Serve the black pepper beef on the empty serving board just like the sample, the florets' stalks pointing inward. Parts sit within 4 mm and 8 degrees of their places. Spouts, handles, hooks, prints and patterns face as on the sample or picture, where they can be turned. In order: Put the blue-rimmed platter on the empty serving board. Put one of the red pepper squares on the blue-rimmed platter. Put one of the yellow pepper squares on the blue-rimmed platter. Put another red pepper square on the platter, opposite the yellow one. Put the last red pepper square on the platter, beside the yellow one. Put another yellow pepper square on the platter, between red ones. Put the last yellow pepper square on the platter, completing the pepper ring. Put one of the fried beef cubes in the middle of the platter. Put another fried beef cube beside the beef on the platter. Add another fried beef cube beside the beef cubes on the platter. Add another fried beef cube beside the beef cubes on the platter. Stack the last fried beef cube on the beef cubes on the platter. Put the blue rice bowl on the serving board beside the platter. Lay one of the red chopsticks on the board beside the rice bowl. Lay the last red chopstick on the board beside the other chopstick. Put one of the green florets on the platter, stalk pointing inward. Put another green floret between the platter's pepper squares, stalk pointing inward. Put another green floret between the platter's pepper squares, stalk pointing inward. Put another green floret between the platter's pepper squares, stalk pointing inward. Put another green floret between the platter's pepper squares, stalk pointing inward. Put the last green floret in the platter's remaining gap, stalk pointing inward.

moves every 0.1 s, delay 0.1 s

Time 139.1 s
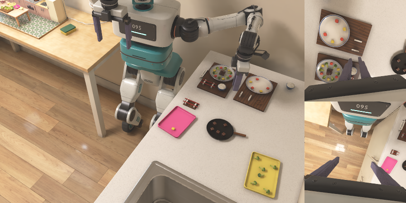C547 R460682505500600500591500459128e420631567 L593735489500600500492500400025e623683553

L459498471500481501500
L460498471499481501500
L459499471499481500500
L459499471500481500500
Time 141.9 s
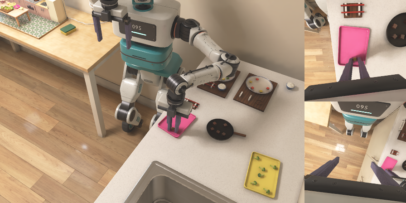C547 R459682505500600500591500459128e421631567 L522747439500600500590500457021e579695484

L500500500500500500497
L500500500500500500496
hold
hold
L500500500500500500497
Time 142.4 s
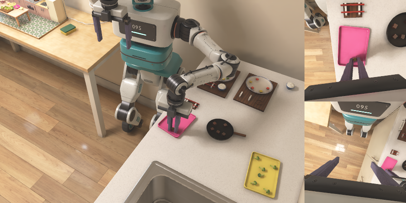C547 R460682505500600500591500459128e420631567 L522747439500600500590500457017e579695484

hold
L500500500500500500497
hold
L500499500
L502495501
L505491504
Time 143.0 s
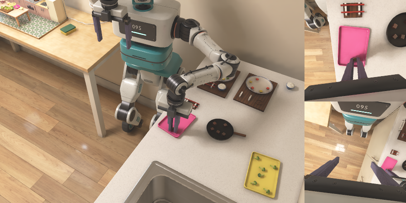C547 R460682505500600500591500459128e421631567 L522746439500600500590500457013e580695484

L515491510500501500500
L526492516500502500500
L536493521500503500500
L541493525500504500500
